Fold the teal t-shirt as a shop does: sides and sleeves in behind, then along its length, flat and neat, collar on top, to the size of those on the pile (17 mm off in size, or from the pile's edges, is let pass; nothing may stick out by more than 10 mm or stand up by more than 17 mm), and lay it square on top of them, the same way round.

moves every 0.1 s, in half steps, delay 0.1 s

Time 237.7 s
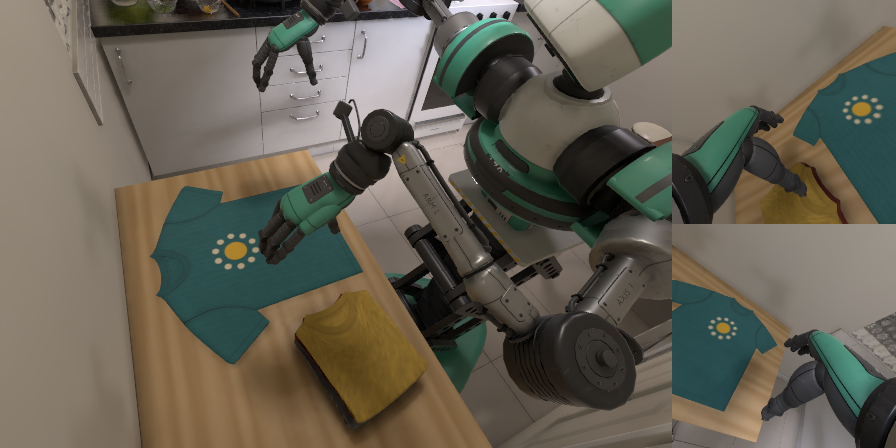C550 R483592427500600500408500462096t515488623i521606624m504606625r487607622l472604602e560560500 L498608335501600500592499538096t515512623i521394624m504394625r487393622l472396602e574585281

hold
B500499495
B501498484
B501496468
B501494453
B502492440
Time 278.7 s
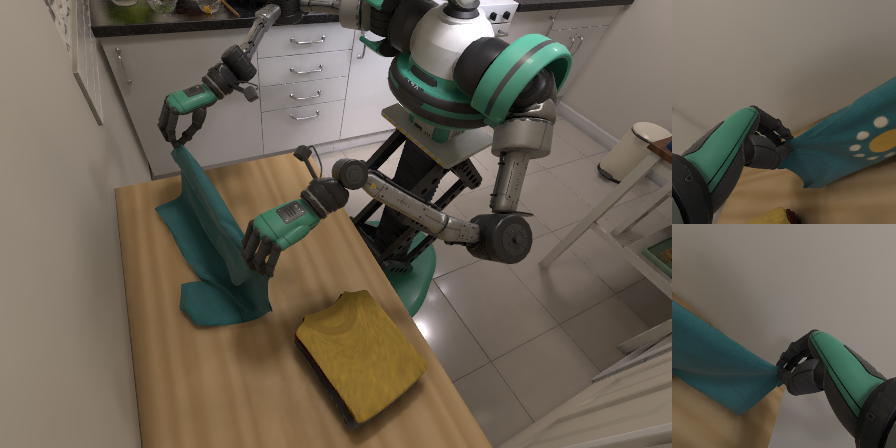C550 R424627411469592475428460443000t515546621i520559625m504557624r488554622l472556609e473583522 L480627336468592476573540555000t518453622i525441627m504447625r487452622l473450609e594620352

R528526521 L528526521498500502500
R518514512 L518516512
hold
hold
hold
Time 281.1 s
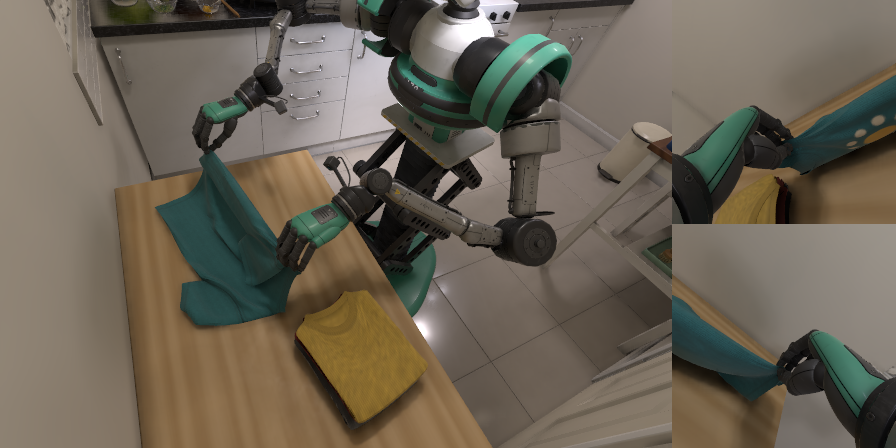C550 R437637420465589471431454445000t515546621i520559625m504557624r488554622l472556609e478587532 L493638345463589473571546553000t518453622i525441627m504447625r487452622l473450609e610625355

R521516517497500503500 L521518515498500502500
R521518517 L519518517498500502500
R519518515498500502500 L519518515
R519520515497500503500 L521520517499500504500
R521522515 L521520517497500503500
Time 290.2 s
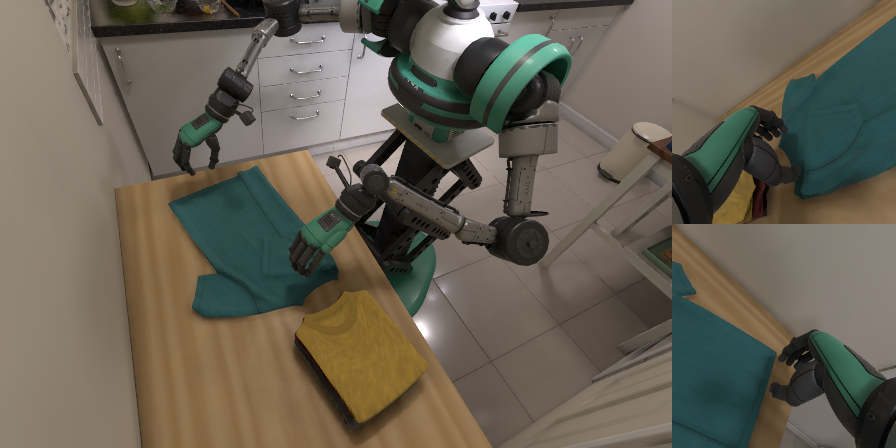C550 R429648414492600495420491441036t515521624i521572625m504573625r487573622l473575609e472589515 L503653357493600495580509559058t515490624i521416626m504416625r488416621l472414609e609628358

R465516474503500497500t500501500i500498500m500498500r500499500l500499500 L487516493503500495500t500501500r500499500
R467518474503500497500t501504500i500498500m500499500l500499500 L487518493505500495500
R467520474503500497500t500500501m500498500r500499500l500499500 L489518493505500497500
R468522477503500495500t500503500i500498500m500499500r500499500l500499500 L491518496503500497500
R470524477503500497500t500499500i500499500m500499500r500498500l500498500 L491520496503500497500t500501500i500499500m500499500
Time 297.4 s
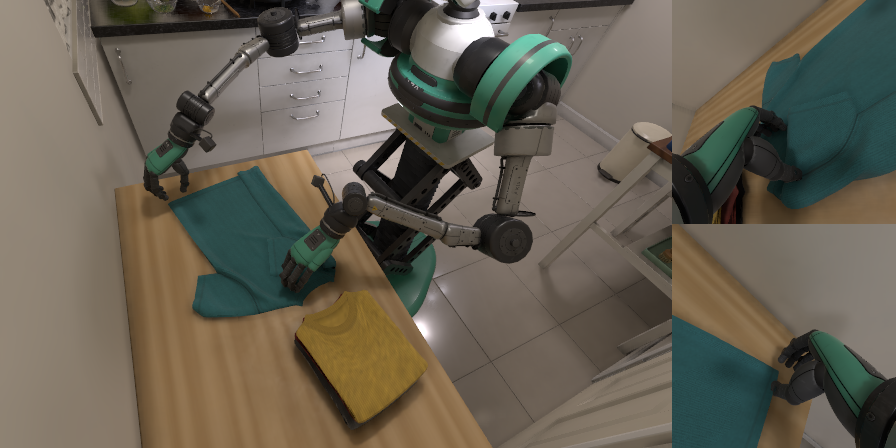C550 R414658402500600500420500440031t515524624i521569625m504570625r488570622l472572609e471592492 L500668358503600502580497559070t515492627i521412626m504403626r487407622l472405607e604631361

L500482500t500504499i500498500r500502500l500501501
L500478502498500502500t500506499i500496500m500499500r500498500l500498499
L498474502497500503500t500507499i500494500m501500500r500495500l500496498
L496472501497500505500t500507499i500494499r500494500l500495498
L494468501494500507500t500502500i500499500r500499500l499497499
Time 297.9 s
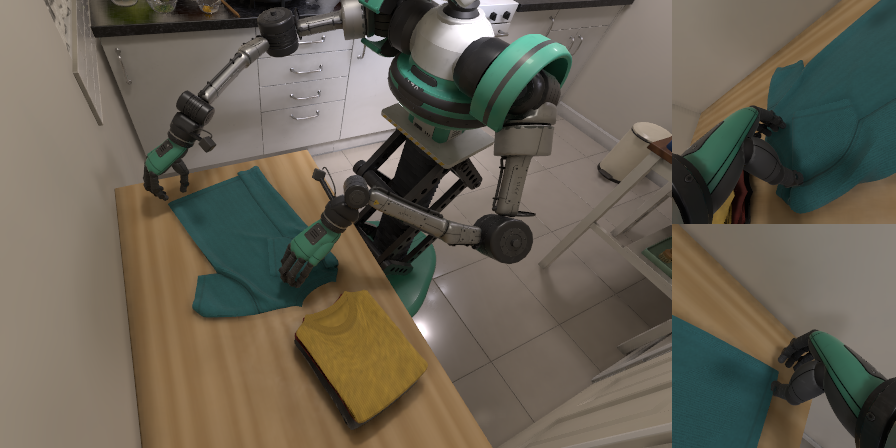C550 R414658402500600500420500440031t515524624i521569625m504570625r488570622l472572609e471592492 L500662358501600501580499559081t515500625i521406626m504403626r487405622l473407608e603630360

L494466501494498507500t500491501i500505500m500503500
L496472501495498505500t501500500i500501500m499500500
Lt500490501i500505501m499503500
L500496502t500504499i500498500m500501500
Lt500497500i500502500m500502500
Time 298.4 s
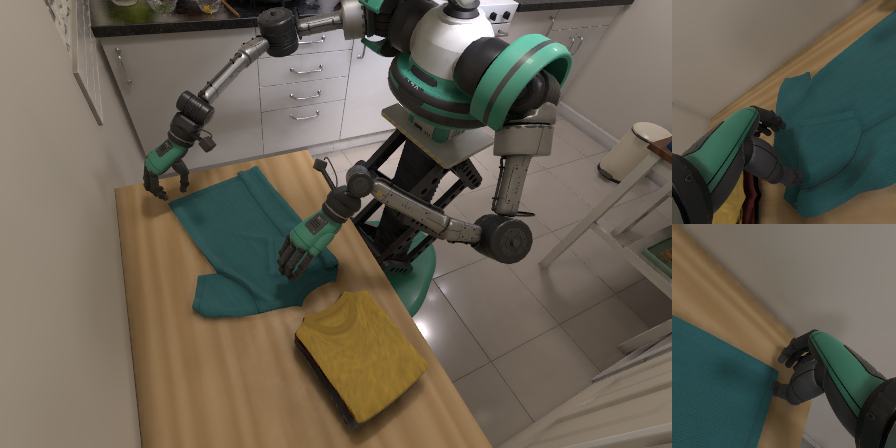C550 R414658402500600500420500440031t515524624i521569625m504570625r488570622l472572609e472592492 L499656358497600497580505560073t515495626i521409626m504405626r487405622l472404607e602630360

Lt500489500i500507500m500504500
L491498496t500501499i500501499m500503500r500503500l500502501
L472494486t500497500i500501500m500503500
L460490479500502500500t500507499i500498500m500502500r500502500
L456490476t500498500i500502500r500503500l501503501
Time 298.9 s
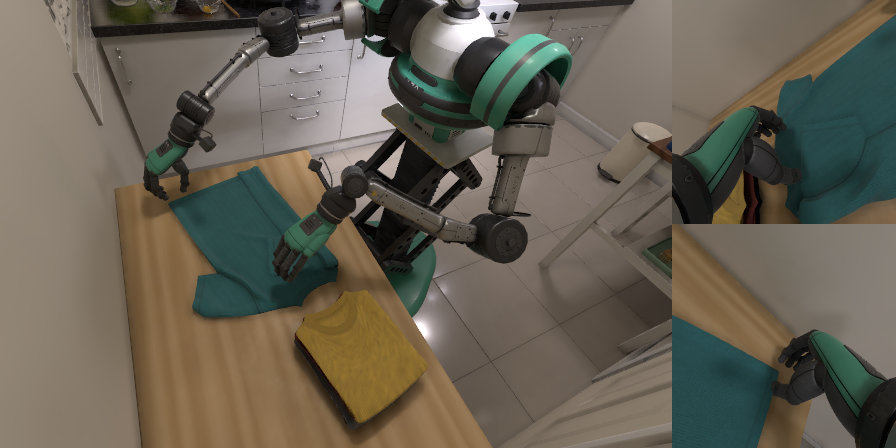C550 R414658402500600500420500440031t515524624i521569625m504570625r488570622l472572609e472592492 L495655356497600497580505560068t515493625i521411626m504409626r487408622l472406608e600629360

L456492476t500489500i500507500m500503500r500506500l501505502
R500500500 L458494478502500502500t500499499i500501499m500504499r500504500
L460494479t500500499i500503500m500505500r500505500l500505501
L460496477500500500500t500499499i500502500m500502500
R502502500 L460496479t501487499i500508500m500503500r500505500l500504500
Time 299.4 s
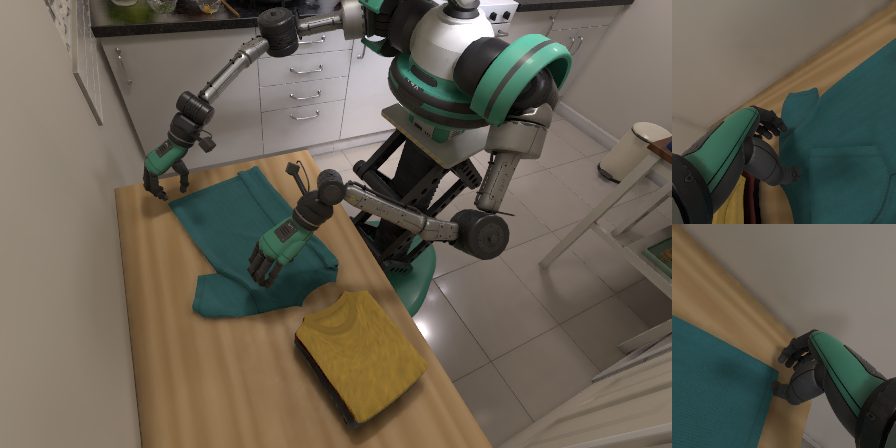C550 R414658402500600500420500440031t515524624i521569625m504570625r488570622l472572609e472592492 L483654350496600498580504559061t515490624i521415626m504415625r488414622l473413610e589628360

L461498481500500500500t500498500i500503500m500504500
L461498481t500493500i500504500m500505500r500504500l500503500
R500500500 L461498481t499503500i500501500m500504500r500503500
R502502500 L464500480500500500500t499500500i500503500m500504500r500504500l500503500
L461502481t500499500m500501500
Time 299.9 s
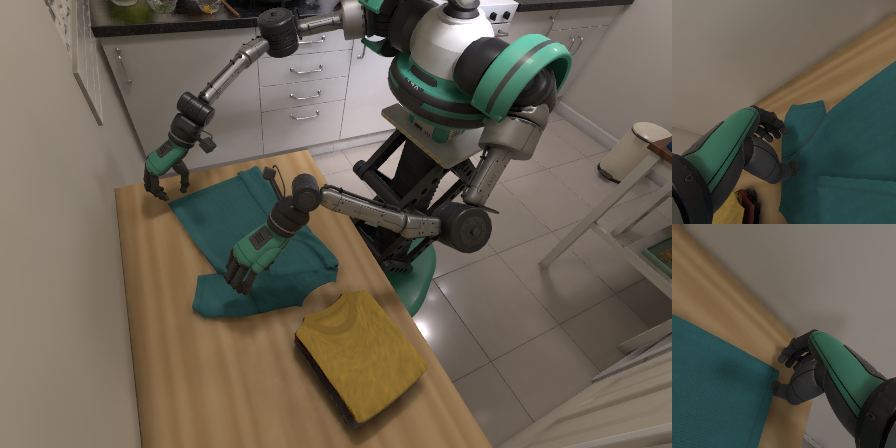C550 R414659402500600500420500440031t515524624i521569625m504570625r488570622l472572609e472593492 L472654344497600498581503559047t515483624i521421626m504420625r488420622l473418610e578624361

L459504481502500500500t501488498i500506499m500502499r500504500l500504499
R500500502 L457506480t501500500i500501500m500501500l500502500
R502502502 L457510480500500500500t500493499i500506499m500504500r500504500l500504500
R502504500 L457512480500500498500t499502501i500502500m500501500r500502500l500502500
R502504500 L459514481t499499501i500503500m500505500r500504500l500504500
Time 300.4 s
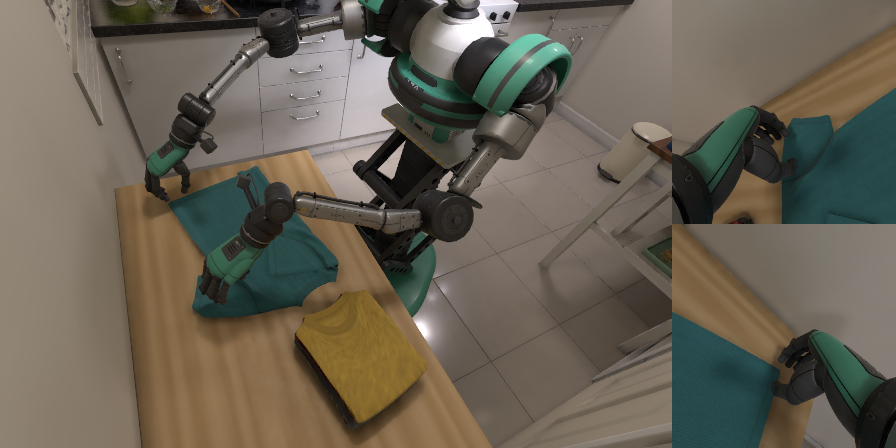C550 R414660402500600500420500440031t515524624i521569625m504570625r488570622l472572609e472593492 L461656339498600499581502559036t515477624i521427625m504424625r488425622l473423609e567619364

R502504500 L461516483
R502506500 L465518484500500500500t500498500i500502500m500504500r500503500l500503500
R502506500 L470516487t500496499m499500500r500502500
R502508500 L478516489500500500500t501490498i500505499m500501500r500502500l500502500
R502510500 L483516492t500499500i500500501m500500501
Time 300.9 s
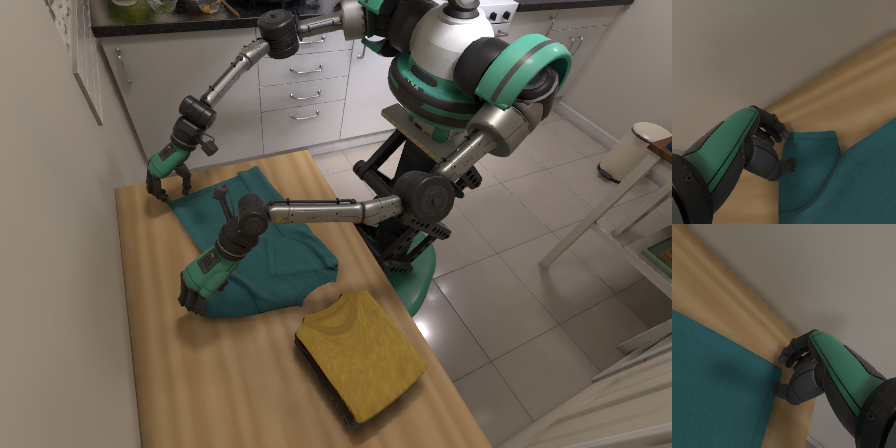C550 R415661402500600500420500440031t515524624i521569625m504570625r488570622l472572609e472594492 L452660335500600500581500559031t515475624i521430625m504428625r488429622l473427609e556612368

R504510501 L489514495t500494499i500503500m500503500
R504510501 L495514497500498500500t500505501i500499500
R502510500498502500500 L498512498t500504501
R502510500 L500512500
R502510500 L500514500
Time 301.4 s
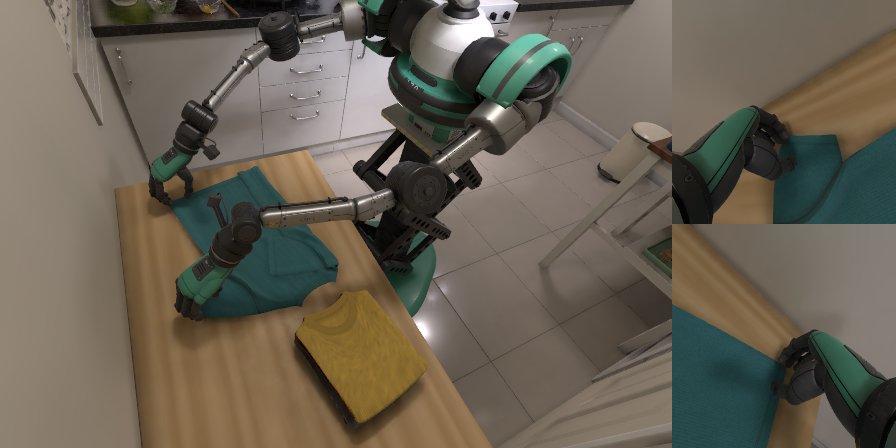C550 R415664403500600499419500441031t515524624i521569625m504570625r488570622l472572609e472595492 L450664334500600500580500559029t515475624i521431625m504431625r488430622l473428609e551608371

R504512501 L500514500
R504510501 L500510500
R502504500
hold
hold
hold
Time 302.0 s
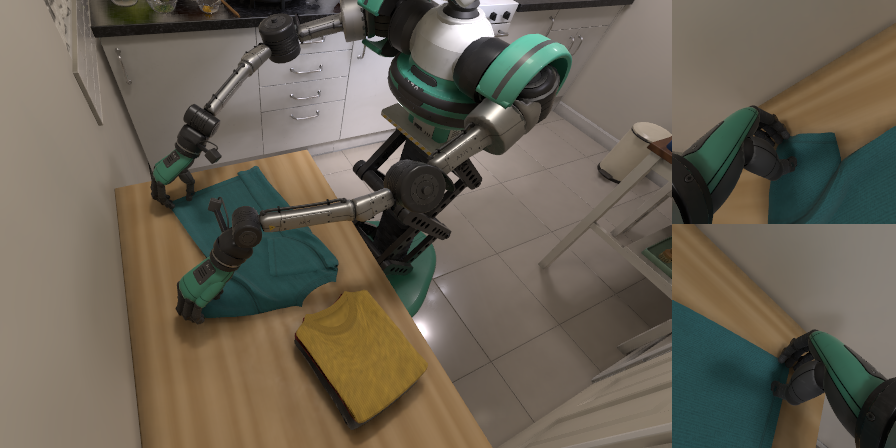C550 R416667403500600499419499441031t515524624i521569625m504570625r488570622l472572609e473596492 L450667334500600500580500559030t515475625i521431625m504431625r488430622l473428609e551608372

hold
R500500500
R500502500 L500502500
R502504500 L500504500
R502506500 L500504500
R500506500 L500504500
R500504500 L500504500
R500506500 L500504500
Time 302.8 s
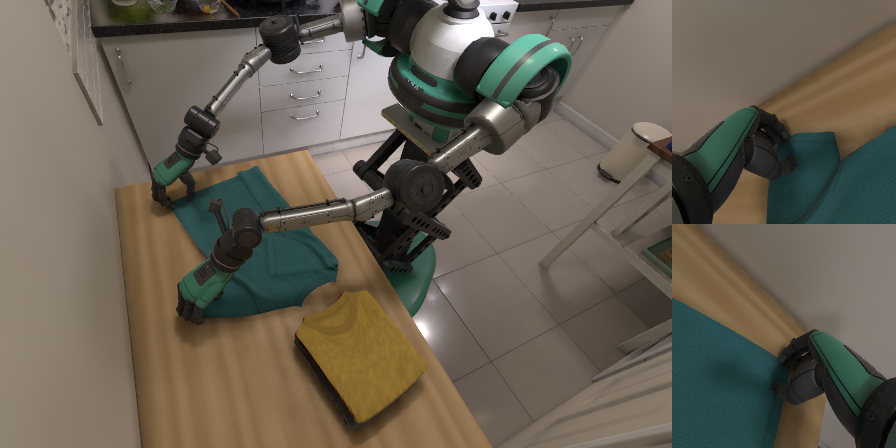C550 R416668403500600499419499441031t515524624i521569625m504570625r488570622l472572609e473597491 L450668334500600500580500559030t515475625i521431625m504431625r488430622l473428609e550608372

L500506500
L500506500
L500508500
Rm500500501
hold
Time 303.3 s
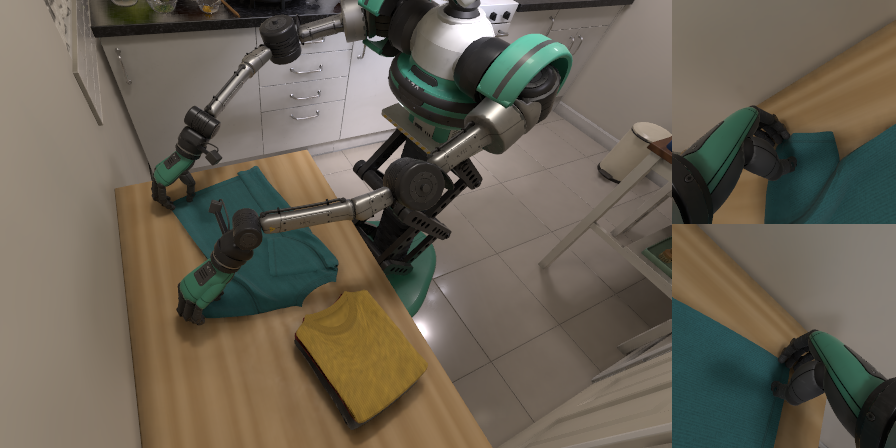C550 R416668402500600499419499441031t515524624i521569625m504569625r488570622l472572609e473597491 L449668334499600500580501559030t515475624i521431625m504431625r488430622l473428609e550608372

hold
Rt500501500 Lm501500501
L500506498503500497500
Lt501501500
R500508502502500498500 L500508500503500497500
L500508500503500497500
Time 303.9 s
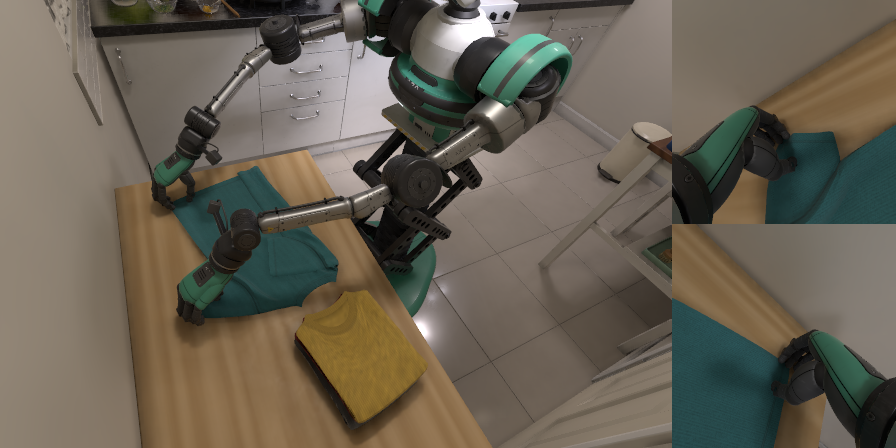C550 R416668402500600499419499441030t515524624i521569625m504569625r488570622l472572609e473597491 L449668334501600501580499559030t515476624i521431625m505431625r488430622l473428609e549606373

Li500500501m500499501
Rt501503500i500499500m500499500r500496500l500496500 Lt500497499m499500500r500504500l500504500
R502506502t501509498i500496499m500497499r500494500l500494500 L503508503t500490498i500503499m500502499r500506500l500506500
Rt502518495i500491498m500495498 L505508503t501481496i500508498m500505499
R502506502t502526491i499486496m500492498r500497500l500497500 L506506501t502475492i500512496m500507498
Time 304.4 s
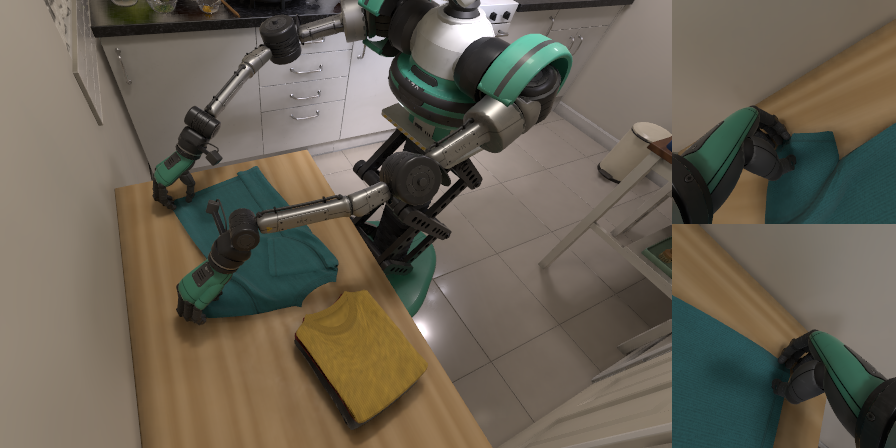C550 R416668403500600500420500441022t516530623i521567625m504567624r488565622l472567610e473597491 L449668334502600502580498559022t515470623i521433625m504433624r488435622l473433609e548605373

R503506505t502524490i499486496m500493498r500498500l500498500 L506506501t503476490i500513496m500508498r500502500l500502500
Rt502515494m500494499r500498500l500497500 L505504503t502486494m500506499r500503500l500504500
R503504505t502513495i500490497m500496500r500497500l500496500 L505504503t501491496i499508498r500503500
R503504503t501511496r500497500 Lt501492497m500503500r500504500l500503500
R503506503i500489497m500496500r500496500l500497500 L504506501m500503500l500503500
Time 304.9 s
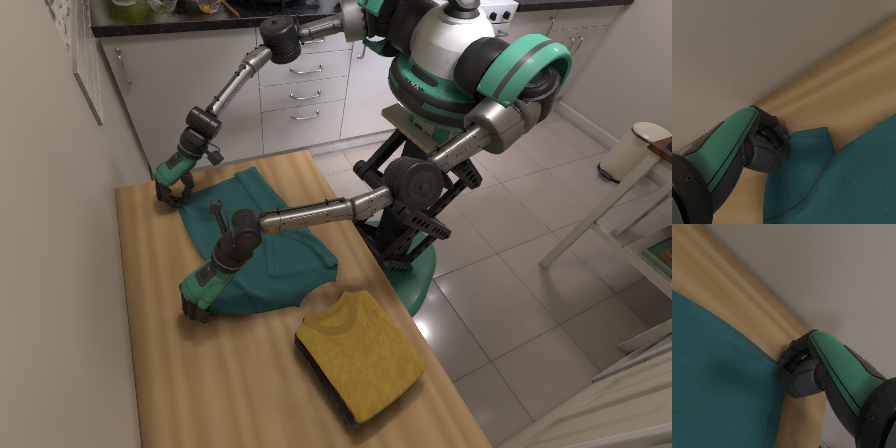C550 R417668403500600500419500441000t517546619i521560624m504560623r488561622l472562610e473597492 L450669334502600502581497559000t516454619i521440623m504442623r488439622l472437609e550607372

R503506503t501508497i500490498r500496500l501497500 L506506501t501493498i500508498r500503500l500503500
R505506505t502515493i499486496m500494499 L507508504t502485494i500513497m500505499
R508508508t502518491i499485494m500494498r500498500l500498500 L509508504t502483492i500514495r500502500l500502500
Rt502519491i499484494m501493498r500498500l500498500 L509508504t502482491i499515495m500506498r500502500l500502500
R503508505t502519490l500498500 Lt502481490i499516494m501506498r500503500l500503500
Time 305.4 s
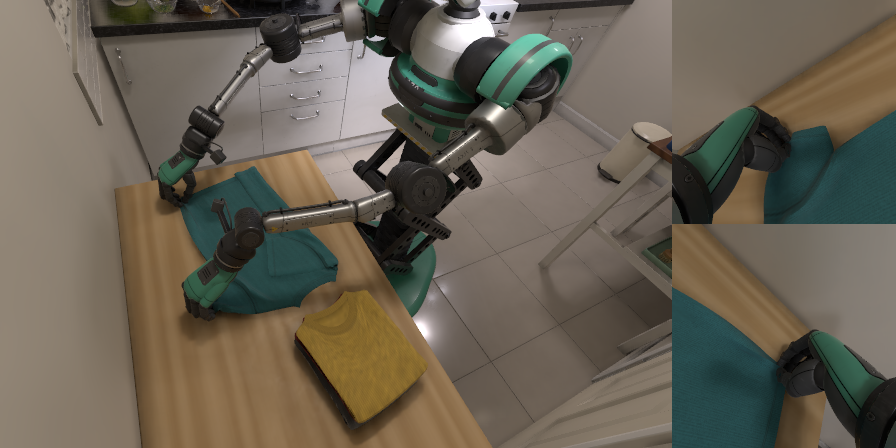C550 R418668404500600500419499441000t517546620i520560625m504557624r488556622l472559610e473597493 L452669335501600502580498559000t517453620i521440624m504444623r488443622l472441609e552609372

Rt502520490i500483494r500498500l500498500 Li499517494
Rm500493497 Lr500502500l500502500
Ri499482493l500499500 Lt502480490i499518494m500506498
Rt502521489m500492497r500499500l500499500 Lt502480489r500501500l500501500
Ri498482493r500499500 Lt502479489i498518493m500507497r500502500l500501500
Rl500499500 Lt502478489i498518493l500502500
Rr500499500
Ri499481493m500492497l500499500 Lr500501500
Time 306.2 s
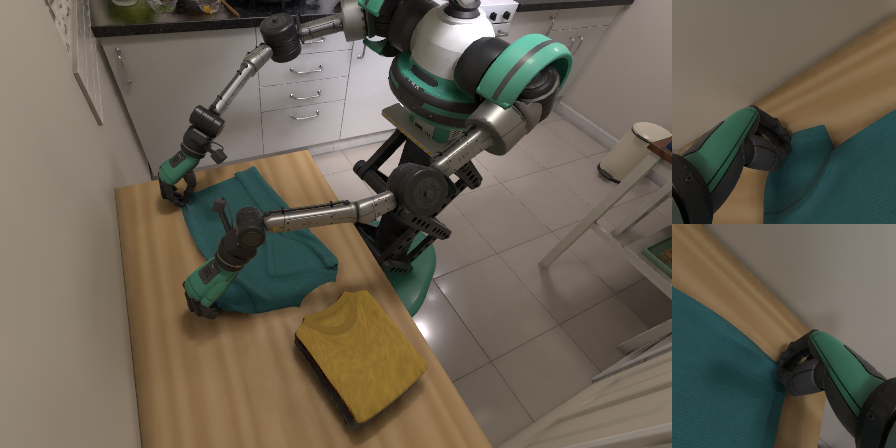C550 R418668404500600499419499441000t517546621i521560625m504556624r488553622l472555610e473597494 L452668335501600502581498559000t517453621i522441625m504446624r488448622l472446610e552610371

R502504502 L502500500498500500500t502478488i497518493m500507497r500501500
R502498502500498500500t502522489 L503488503496500501500l500501500
R502492500500498502500m501492497r500499500l500499500 L505474503495500503500i497519492r500501500
R503484503497498503500t503522489i496482493 L507462504495500505500t503477488m501507497r500501500
R505478503497500505500r500499500l500499500 L511456507497500505500
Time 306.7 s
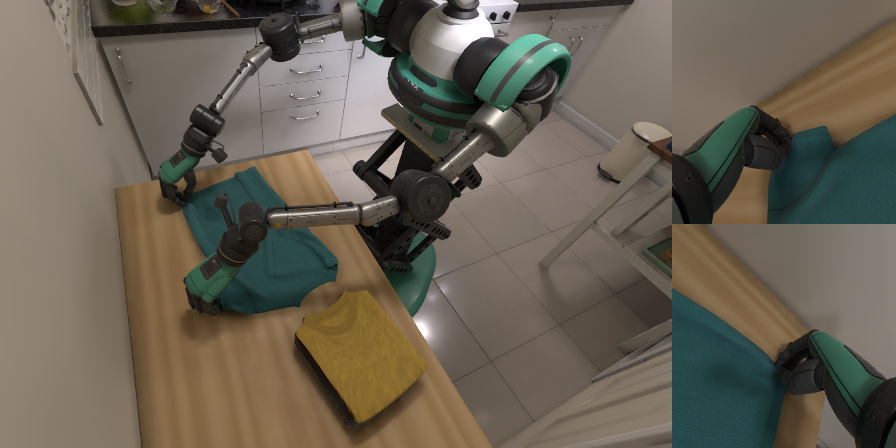C550 R418667404499600499420499440000t516547621i523558625m504556625r488552622l472554610e472597495 L452665336500600499581501559000t516453621i522442625m503447624r488449622l472447609e555613370

R507478506497500505500t503522488i497481492m500491496r500499500l500499500 L514452511497500505500m501507497r500501500
R509478506497500505500r500498500 L519454515497500505500l500501500
R510480508495500505500l501499500 L525454518495500505500i497520492
R512482509495500505500 L530456523495500505500t503478487
R512484511497500505500 L532462523497500503500
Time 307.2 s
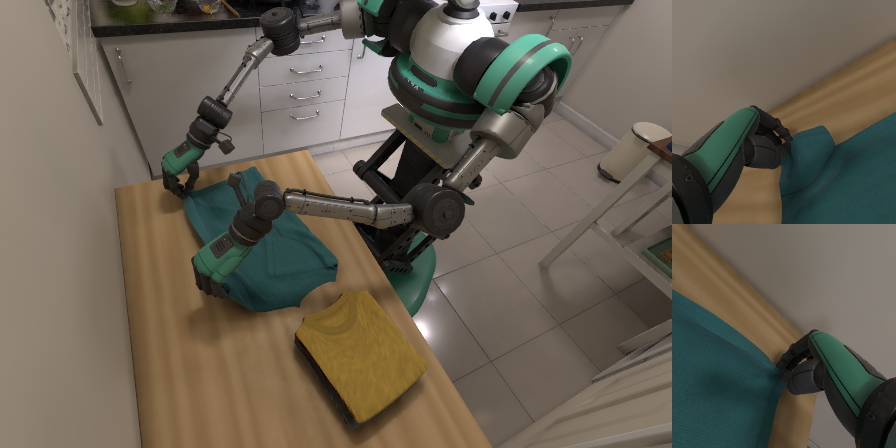C550 R420662406494600495420492440000t514547621i519558626m503556625r488550622l472553610e472595501 L457653339494600495580508559000t516451621i524442626m504451622r488450622l472448609e563618366

R508488508 L523476515498500502500r500501500
L509490506
hold
hold
Lt503479488m500504498
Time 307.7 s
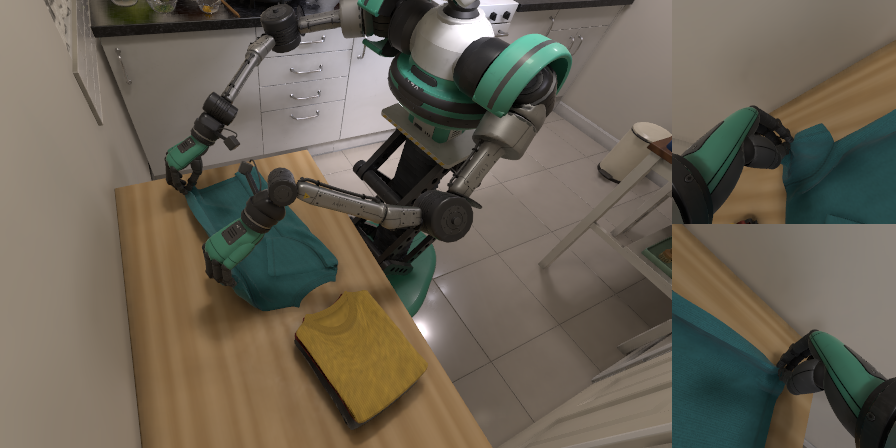C550 R422660407492600494420490440000t514547621i519558626m503556625r488550622l473552610e472595504 L461648342493600493580510559000t516450620i524443626m504451623r488451622l472448609e568620364

hold
hold
Ll501501500
hold
R503496503497500503500 L505494505499500504500
R507492506494500507500 L516486512496500507500
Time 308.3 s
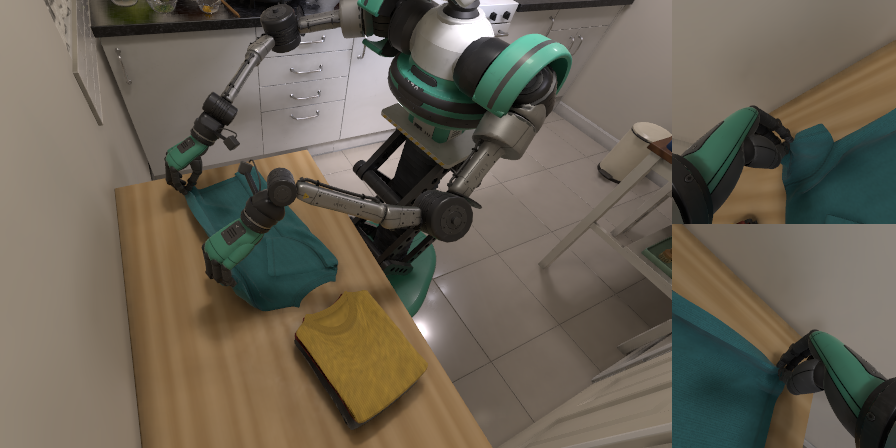C550 R422660407492599494420490440000t514547621i519558626m503556625r488550622l473552610e472595504 L461648342493600494580510559000t515449620i524443626m504452622r488451622l473449609e568620364

R508488510494500509500t505523488 L523480515494500509500
R510488510494500509500 L525478516493500511500
R510488510492500508500 L523480515493500511500
R510490508492500508500i500480492m501490496 L523484515494500509500e531510490
R510490510492500510500l500499500 L523484515492500508500
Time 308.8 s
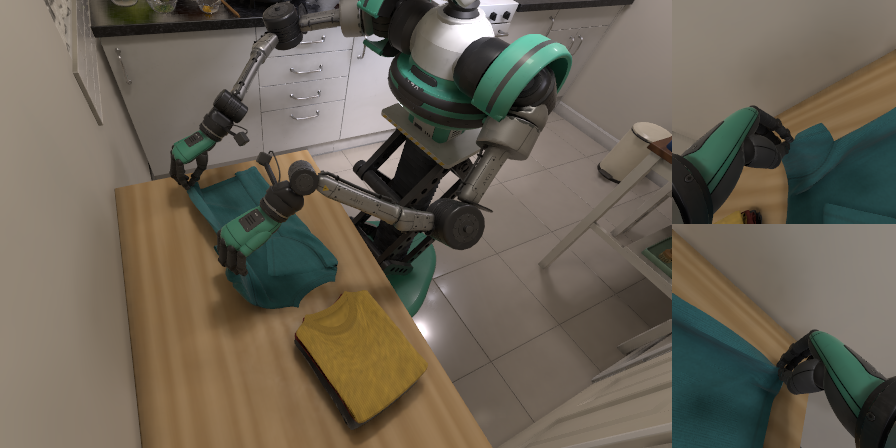C550 R423657409484598488422480441000t514547621i519559626m503556625r488550622l473552610e473595510 L466643346483598488579520558000t515449620i524443626m504452622r488451622l473449609e575624363

R510492510492500510500i501479491e503498523 L523486515492498510500
R510492510492500510500m502490495 L523490517493498511500
R512492511493500511500t507524487 L523492515493500511500
R512494511493500511500 L523494515492500510500
R511496513492502510500 L523496515492500510500
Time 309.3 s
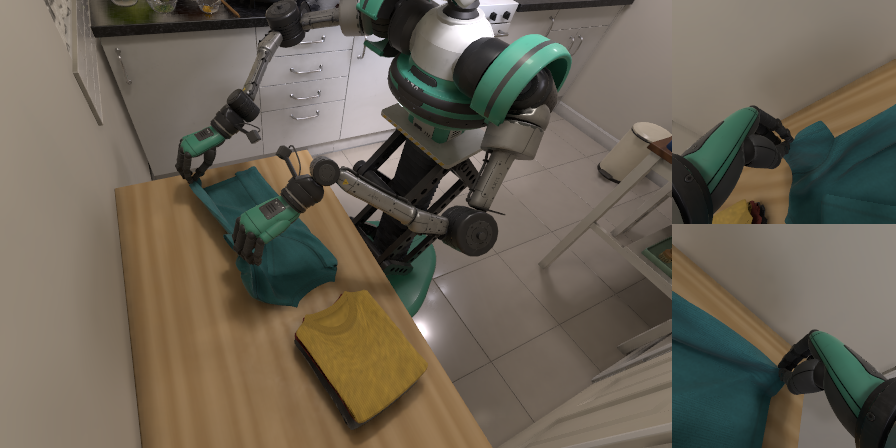C550 R426654411474595481424468443000t512547621i516559626m504556626r488550622l473552610e474596516 L472640350474595481576532557000t515449620i524443626m504452622r488451622l473449609e584628362

R511500513492500510500 L523500517492500510500
R511502513492500510500 L523502515492500510500
R512500511491500512500 L523504515492500510500
R512500511491500512500 L523506517492500510500
R512504511492500510500 L525510518492500510500
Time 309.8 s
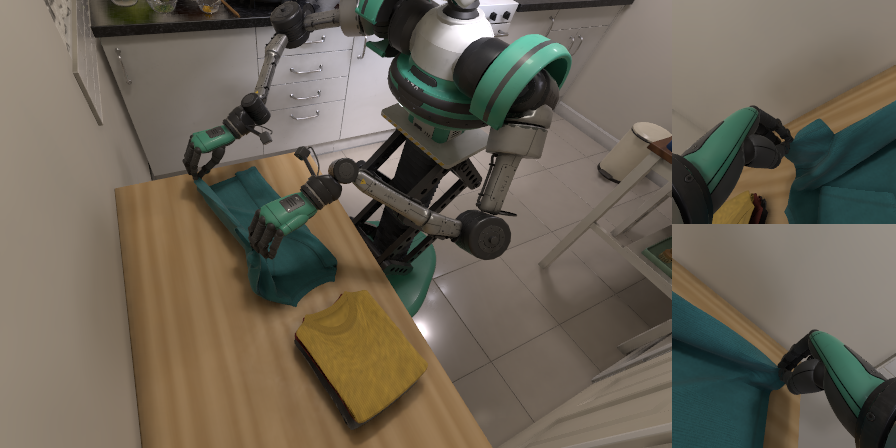C550 R429654414464590473428456446000t512547621i517559626m504556626r488550622l473551610e477599522 L478640354465590474572544554000t515449620i524443626m504452622r488451622l473449609e593631363

R512506511492500510500 L525510518492500510500
R512506511492500510500 L523514517492500510500
R510506510494500509500 L523516517492500510500
R510508510494500509500 L522518519494500509500e535504508
R512510511494500509500 L525518518494500509500
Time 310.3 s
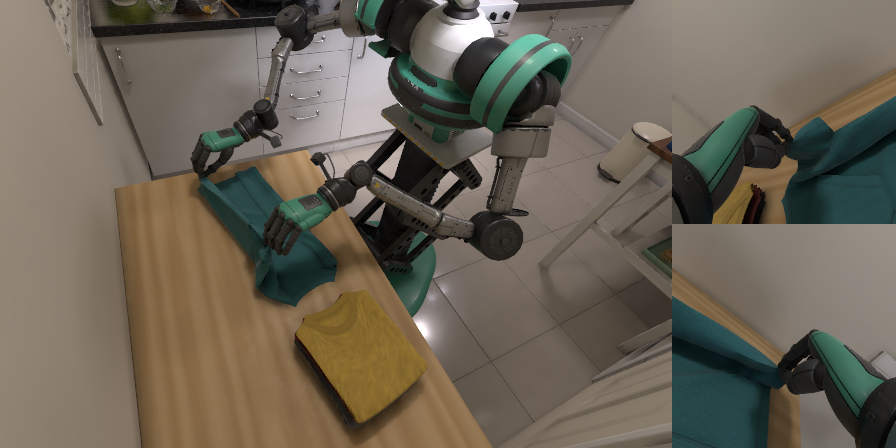C550 R431656417457584467433446450000t512547621i517559626m504556626r488550622l473551610e479602526 L484644358456584468567555550000t515449620i524443626m504452622r488451622l473449609e603635366

R512510511494500509500 L525518518492500508500
R512510509494500509500 L523522517494500509500
R507506506494500507500 L515514514496500507500
R503502503 L509506506
R500500502
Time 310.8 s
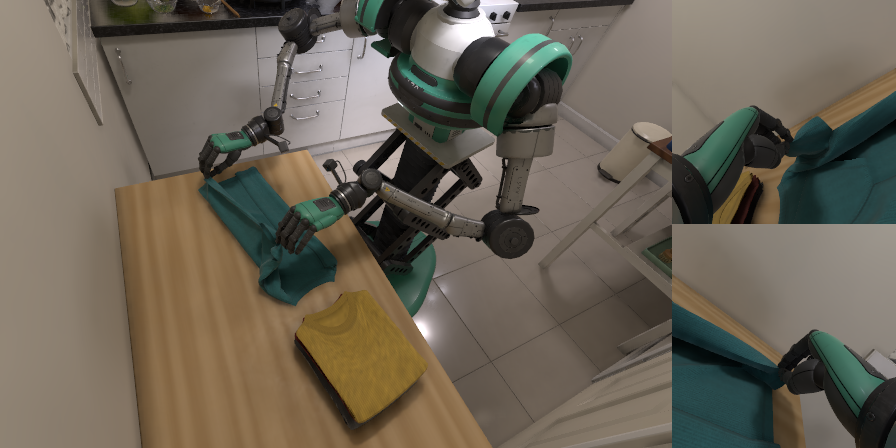C550 R434658419451579463437438453000t512547621i517559626m504556626r488550622l473551610e482604529 L489648362450579464563562548000t515449620i524443626m504452622r488451622l473449609e611636369

hold
hold
L500500500
hold
L500502500
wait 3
R502500500500502502500 L505498505498500500500
